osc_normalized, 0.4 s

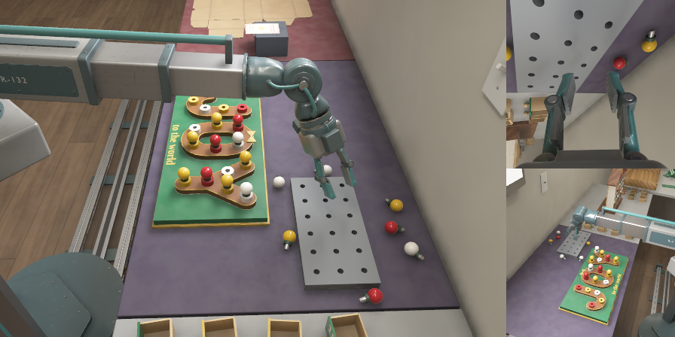R 487 -638 862, 2 -48 -87, 93 -31 19, 39. Base. Camera -62 -899 1457, 54 49 -69, 67 -74 0

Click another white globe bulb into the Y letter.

[0.113, -0.561, -0.139, -0.463, 0.314, 0.179, 0.19, 0.000, 0.000, 0.000]
